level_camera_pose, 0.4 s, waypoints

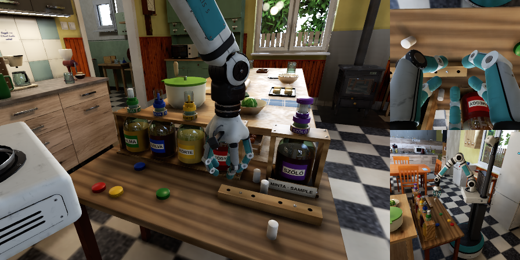R 70 314 471, 0 100 0, -20 0 98, 47, tips 0 -31 147, 30 -10 146, 18 25 147, -18 25 146, -30 -9 147. Base. Camera 491, -1 40 92, 100 3 0
R518578368500600500480500598047t500500500i500500500m500500500r500500500l500500500 B500500500

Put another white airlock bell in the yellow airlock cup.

R547597350500600500479500598046r500500501
